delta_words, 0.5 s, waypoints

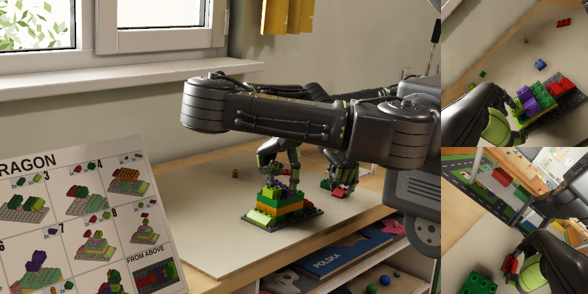R 349 529 1448, 1 100 0, 71 0 -71, 15, tips 15 26 124, 15 67 125, 7 45 63, -10 43 56, -22 42 51. L 163 449 1244, 8 99 -9, 67 -13 -73, 27, tips 15 -16 125, 14 -73 124, 7 -43 74, -10 -40 66, -21 -39 60. Base. Camera 558, 2 28 96, 100 -6 0

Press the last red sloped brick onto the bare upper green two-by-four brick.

R left 1 down 1 away 1 tipaway 0 close 15t501511497i501490497m500500500r500499500l500500500 L right 4 up 15 near 5 tipnear 2 tipright 1 open 3t500500500i501495502m500500499r500500500l500500500 B500500500
